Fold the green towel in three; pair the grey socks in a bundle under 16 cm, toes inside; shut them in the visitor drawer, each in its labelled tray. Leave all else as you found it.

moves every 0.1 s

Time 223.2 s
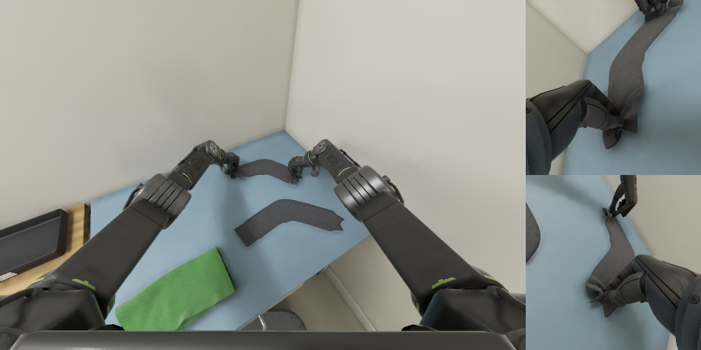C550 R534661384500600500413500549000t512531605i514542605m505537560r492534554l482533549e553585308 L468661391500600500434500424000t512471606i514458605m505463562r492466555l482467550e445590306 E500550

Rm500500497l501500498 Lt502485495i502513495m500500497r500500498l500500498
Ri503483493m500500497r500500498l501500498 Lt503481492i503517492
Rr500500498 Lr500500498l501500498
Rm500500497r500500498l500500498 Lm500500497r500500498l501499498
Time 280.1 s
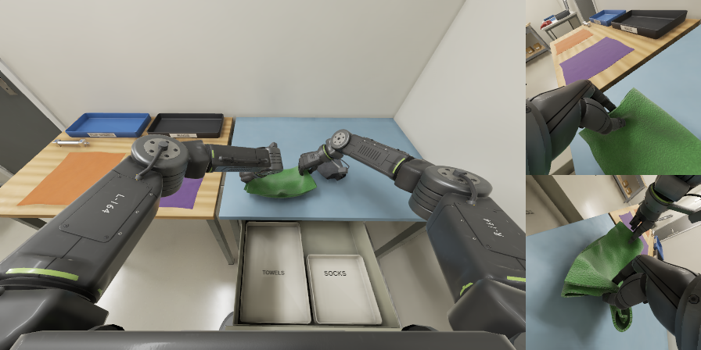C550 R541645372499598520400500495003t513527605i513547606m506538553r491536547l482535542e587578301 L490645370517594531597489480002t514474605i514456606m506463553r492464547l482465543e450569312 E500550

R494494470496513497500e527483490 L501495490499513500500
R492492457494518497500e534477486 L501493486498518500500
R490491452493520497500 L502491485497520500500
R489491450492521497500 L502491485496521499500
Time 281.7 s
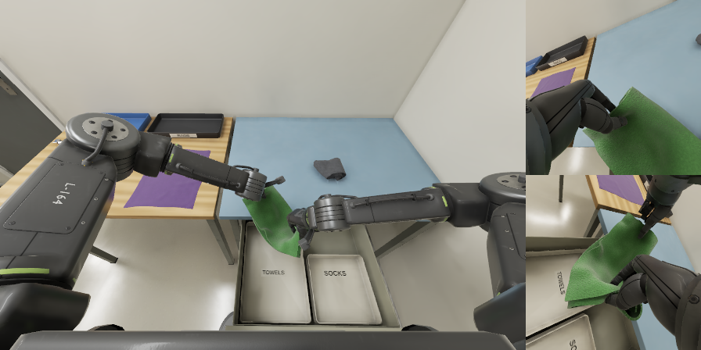C550 R525645309513597482444523580001t507527604i514545605m506538553r491536547l482535542e605570291 L499642345527596499534489407001t518474605i514457606m506463553r492464547l482465543e431558313 E500550

R481518459499522500500e480533506 L514510472504523503500
R481518459499522500500 L514511472504522503500
R481518459499522500500e473535506 L514511472503522502500
R479519458498522500500e459520520 L514511471504522503500
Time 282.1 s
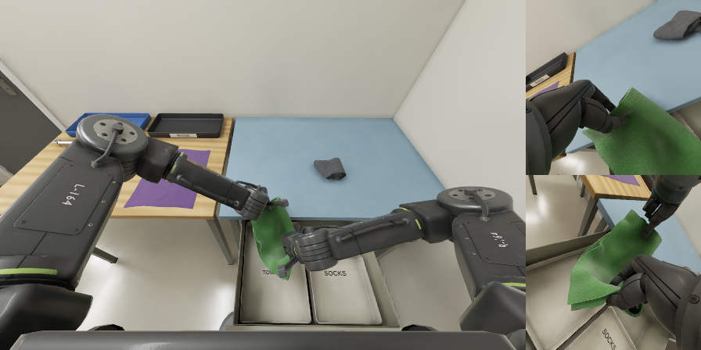C550 R519651294507597477467524591001t506527604i514544605m506538553r491536547l482535542e597582293 L504646335523597496508494400001t519473605i514457606m506463553r492464547l482465543e433559313 E500550

R478520458498522500500e433491544 L514512472504522503500e501517498
R480525459499522499500e408474554 L514519472505522503500
R485531464499521498500e400477543 L513528474506521503500e503535495
R489540472499517498500e422501518 L511541477508517503500e502551490
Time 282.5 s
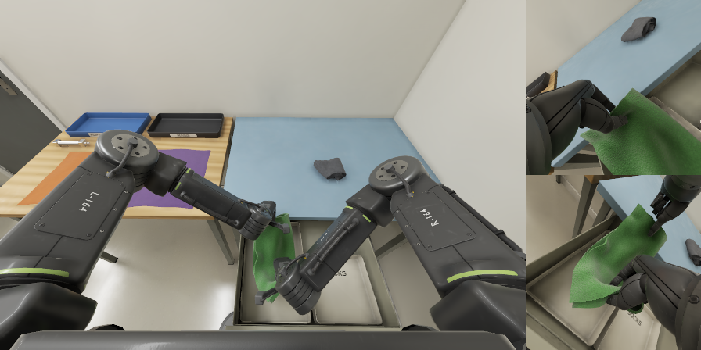C550 R512660281501597475489525596001t505528604i514544605m506538553r491536547l482535542e570579308 L509653327518598497484500401001t520473605i514457606m506463553r492464547l482465543e435566312 E500550

R492547479499513498500e455526498 L508553482509512504500e502563483
R495551487e489543483 L506561488510506504500t495480493e502571475
R499552494e512548474 L504565494510502504500e503572467
R501551498501501500500e521547469 L501566499509500504500e505569461
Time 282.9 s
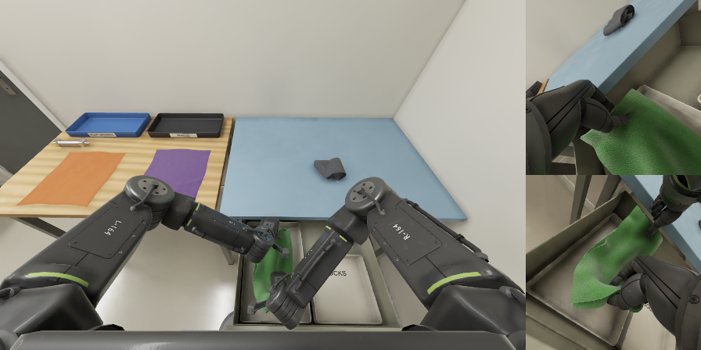C550 R510680276500596474501526596000t504528604i514543604m506538553r491536547l482535542e560591304 L511676323513599507473510404000t520472605i514457606m506463553r492464547l482465543e436590305 E500550

R502550500e518543468 L500564503507499505500e511561459
R501546498502500500500e512537470 L498558506505499505500
R501542497e510532471 L498550509503499505500
R501537496e509528472 L499540510502499504500
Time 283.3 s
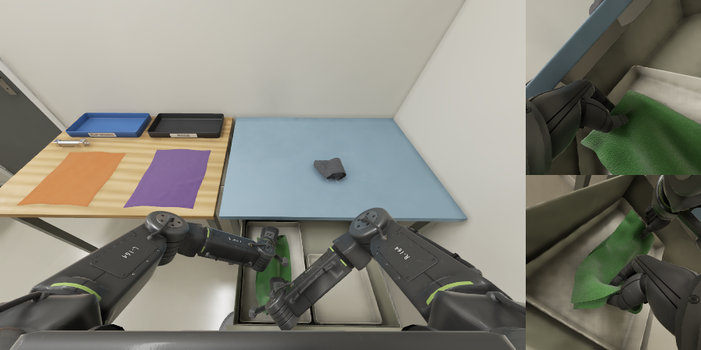C550 R510694276500597475501525597000t504528604i514543604m506538553r491536547l482535542e565605294 L511694325507599512473513405000t520472605i514456606m506463553r492464547l482465543e442607293 E500550

R502531496e508523474 L500531510502499503500
R502520497e506515482 L500519507
Re503507491
hold
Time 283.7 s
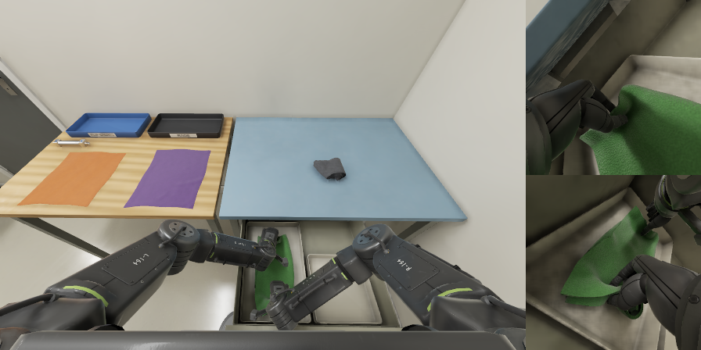C550 R510703275500597475501525597000t504528604i514543605m506538553r491536547l482535542e567612287 L511703328504599513473514405000t520472605i514456606m506463553r492464547l482465543e448611290 E500550

hold
R500500500
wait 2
R500500500 L500500499
R500500501 L501500500
hold
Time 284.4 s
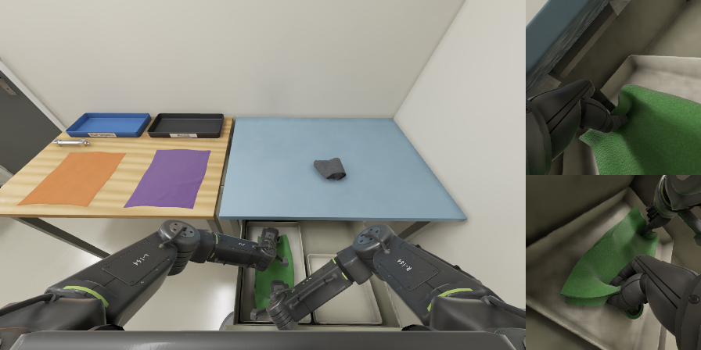C550 R510703275500597475501525597000t504528604i514543605m506538553r491536547l482535542e567612287 L511703328504599513473514405000t520472605i514456606m506463553r492464547l482465543e449611290 E500550

hold
hold
R500500498i503485493 Lt495481493l499500500
R500500497t509511497i501494497m500500502r500500501l500500501e504503495 L500500501t494490496i502510496m500500502r500500501l500501501
R500500496t508495500i499512501m500500504r500498505l501499505e506505492 L500500502t493506499i499490500m500501506r500501503l500501503
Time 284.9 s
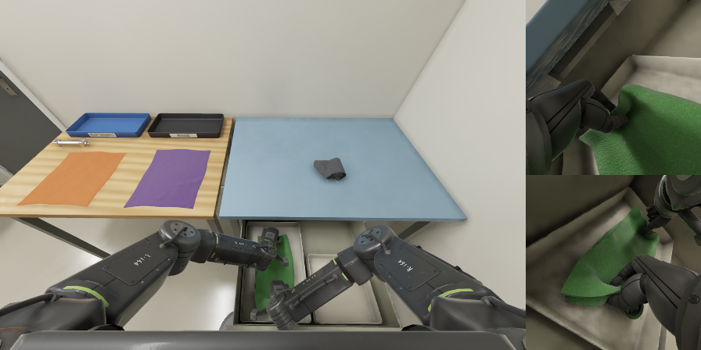C550 R510703275500597475501525597001t504527604i514544605m506538554r491536547l482535543e567612286 L511703328504599513473514405001t520472604i514455606m506463554r492464547l481466543e449611290 E500550

Rt508484501i498523501m500498507r500499505l501497505e507505492 L500499502t492517500i498477500m500500507r500502507l501502506
R500500497t509482500i499524500m499499507r500498507l501498506 L500499502t493518500i498476499r500501505
R500500497t504484500i499519499 L499499502t496516500i499480498m500500505
Rt501493500i500512499m500500503 Lt499507500i500493499r500500502
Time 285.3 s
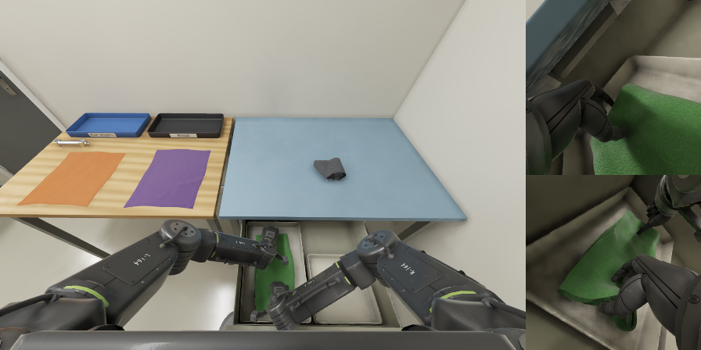C550 R510703274500597475501525597028t513511604i513567605m505536561r491534554l482532549e569613284 L511703329504599514473514405028t513489604i513432605m506463560r492466553l482467549e449611290 E500550

Rt499499500l500500501 Li500499500l500500501
Rm500500501 Lr500500502l500500501
hold
Ri500502500 Lt500499500r500500501
R500498499i500501500 L500498500
R500488500 L500487500
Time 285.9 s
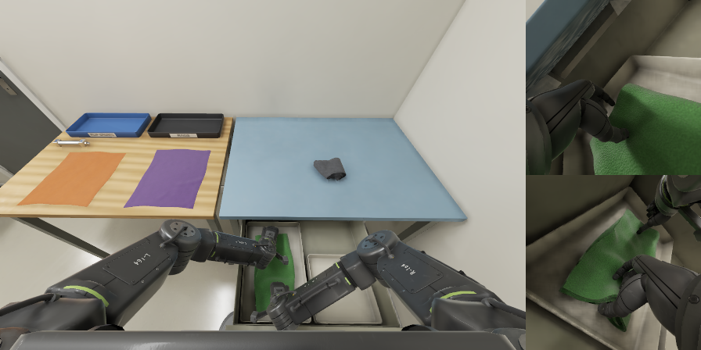C550 R510703274500597476501524597032t512510604i513572605m505536562r491534555l482532550e569613284 L511703329504599514473514405031t512490605i513431605m506463563r492466555l482467550e449611290 E500550

R501476502i500500501 L500476499
R506463507502500500500i500498501e516483513 L500470494
R511454511504500501500i500496500e515473523 L499471489
R516451513505500501500i500497500e492450549 L499475485
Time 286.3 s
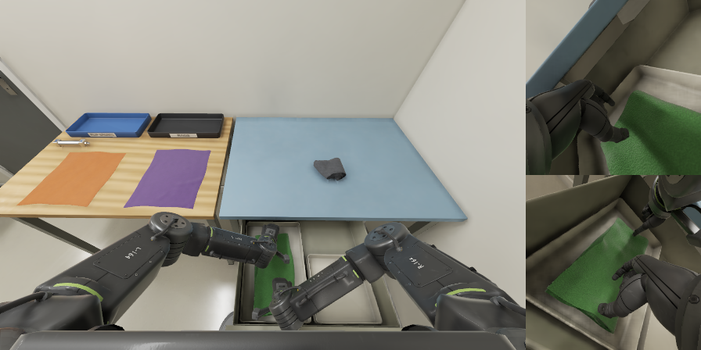C550 R512692276500597477501523597031t512510604i513570605m505536562r491534555l482532550e574608288 L511694328504599514473514405030t512490605i513431605m506463563r492466555l482467550e443607293 E500550

R519452514505500500500i500498500e470432562 L499479482
R527456520505499498500e475430553 L498482483500501500500
R535460527507499498500e505442530 L498483485500503500500e484500497
R540464532508498498500e537455510 L497483487501504500500e482501496
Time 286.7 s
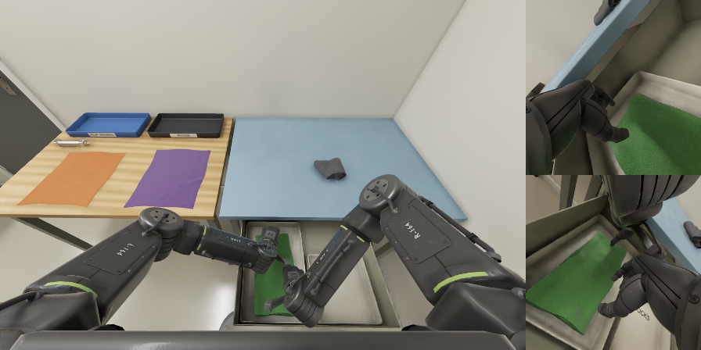C550 R521676282499599484500516599030t512510604i513569605m505536562r491534555l482532550e569587305 L511686322505599512473513405030t512490605i513431605m506463563r492466555l482467550e439605295 E500550

R543465538509498500500e558461496 L496486486503507500500
R543465538508497500500e567462486 L497486488506507500500
R543469537509497500500e566466477 L496484490504507500500
R542470537509498500500e566469467 L495483490503506499500
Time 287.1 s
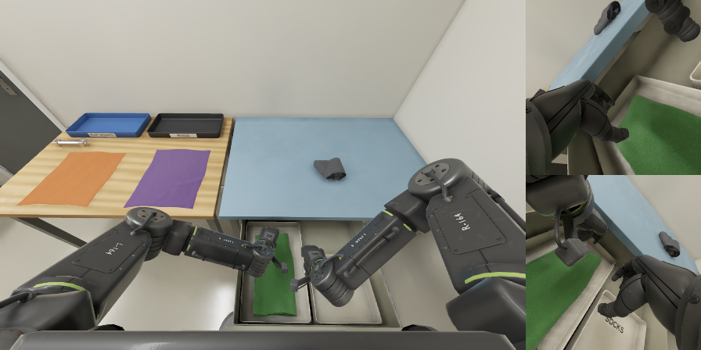C550 R536664296500600495497505600030t512510604i513569605m505536562r491534555l482532550e590574302 L509681318505599514466515407030t512490605i513431605m506463563r492466555l482467550e433604295 E500550

R541471538509498500500e566473457 L494483490502506499500
R539472540508498500500e560479450 L493482491501505499500
R536474544507498500500e549484451 L490481493501505500500
R532478550505499500500e536488459 L486480495501504500500
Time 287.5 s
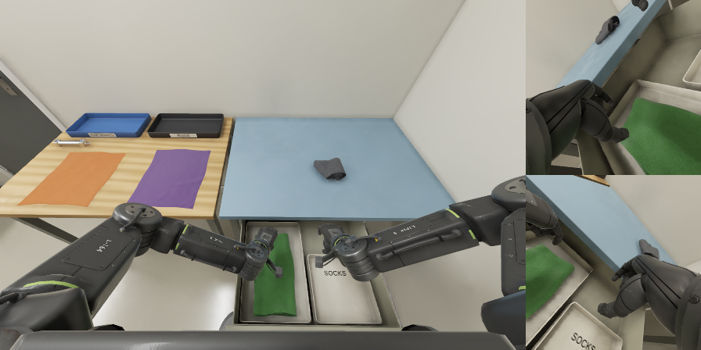C550 R548656309500600503494497600030t512510604i513569605m505536562r491534555l482532550e611565286 L508676315507599515460517410030t512490605i513431605m506463563r492466555l482467550e427601296 E500550

R526481555e522495471 L481479498
R521485558501501500500e510500485 L477478500
R517487560500502500500e501501498 L474478501
R514489561499503500500e494498510 L473477501
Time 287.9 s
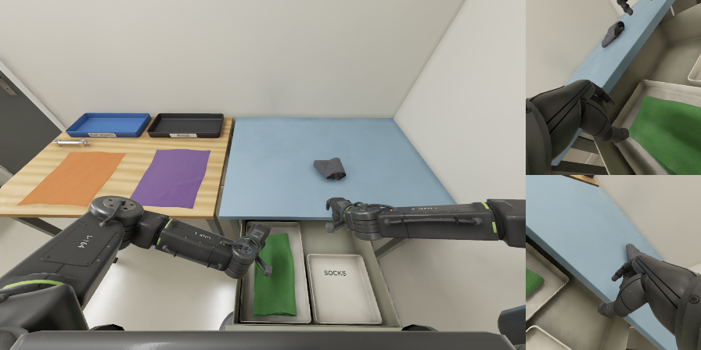C550 R558649332500600506494494600030t512510604i513568605m505536562r491534555l482532550e616564278 L500667315508598516458518411030t512490605i513431605m506463563r492466555l482467550e418595297 E500550

R513489561e487493520 L473477501
R513489562499502500500 L473477502
R513489562499502500500 L473477502
R513490561498503500500 L474478502
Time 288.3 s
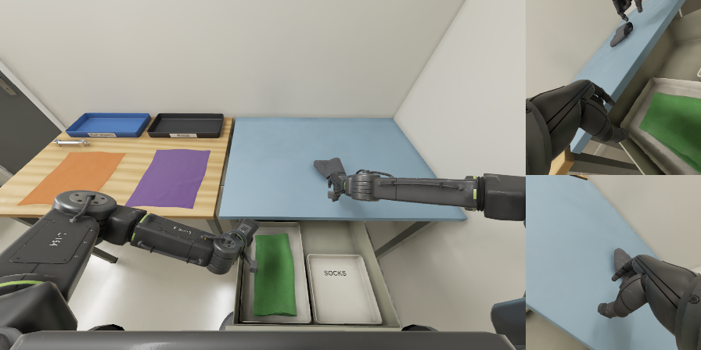C550 R564646354500600503497497600030t512510604i513569605m505536562r491534555l482532550e611561286 L490659316508598516458518411030t512490605i513431605m506463563r492466555l482467550e408588295 E500550

R512490561 L474477501
R512489561499502500500 L471477503e470474490
R512489560499502499500e465500530 L465476507e468471486
R510490552499502499500 L459477514e465467481
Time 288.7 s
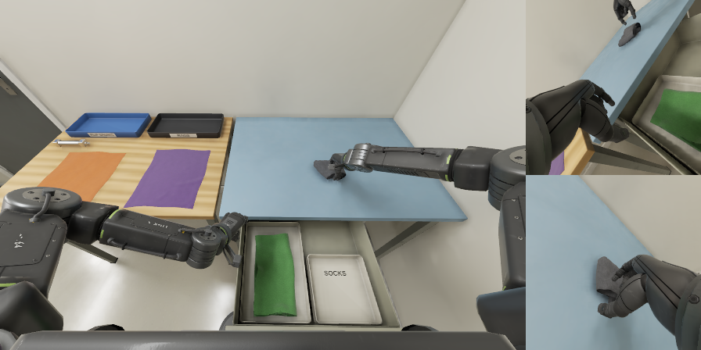C550 R569642376500600501499499600030t512510604i513569605m505536562r491534555l482532550e601559296 L480650317508598516458518411030t512490605i513431605m506463563r492466555l482467550e398579291 E500550

R507492539 L452479522501500500500e463466475
R504495524500501500500 L449482528501500499500e465468471
L447485532501500499500e471472471
L448487533501500499500e476475473
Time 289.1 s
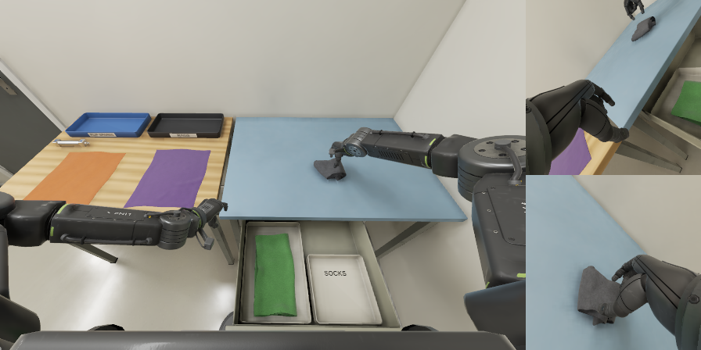C550 R572640386500600499501501600030t512510604i513569605m505536562r491534555l482532550e595560301 L463644327508598517458519411030t512490605i513431605m506463563r492466555l482467550e385568281 E500550

L448488535502500499500e481479476
L452489532e486482481
L459490527
L472493518501500500500
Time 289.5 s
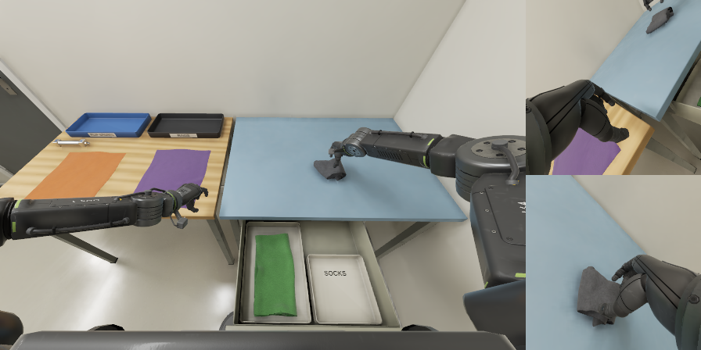C550 R571641387500600500501500600030t512510604i513568605m505536562r491534555l482532550e595560301 L446640338510598518458520412030t512490605i513431605m506463563r492466555l482467550e380561274 E500550

L485496509
R500499499
hold
hold
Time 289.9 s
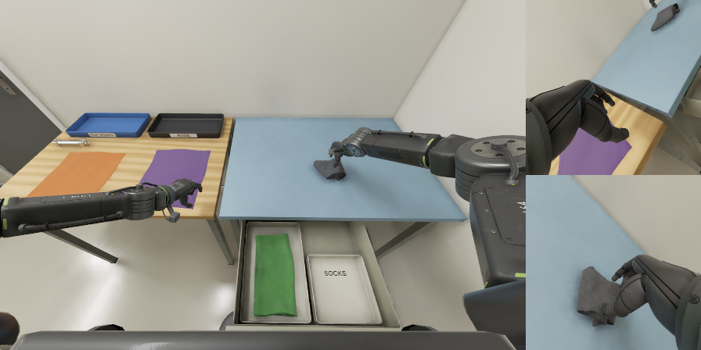C550 R571641387500600500501500600030t512510604i513568605m505536562r491534555l482532550e594560301 L442639341509598519458521412030t512490605i513431605m506463563r492466555l482467550e379560272 E500550

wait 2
R500499498
R500499497
hold
L501499498
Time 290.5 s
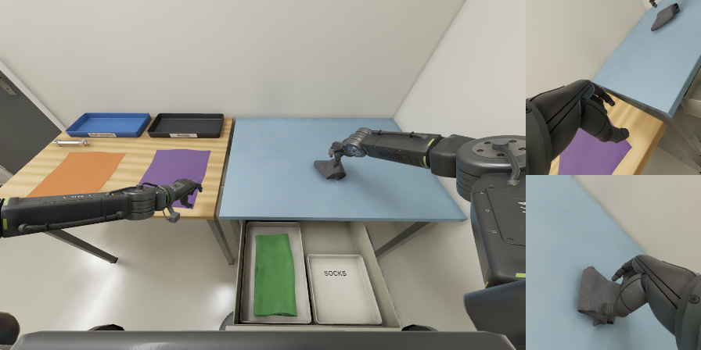C550 R571640386500600500501500600030t512510604i513569605m505536562r491534555l482532550e595560301 L442639341509598519458521412030t512490605i513431605m506463563r492466555l482467550e379560272 E500550

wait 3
Ri500501500
Rt500494501i500508499m500501505r500500502
Rt500480498i502523495m499512522r499502516l500499506
Rt500468492i504530491m498543534r498525538l499508527
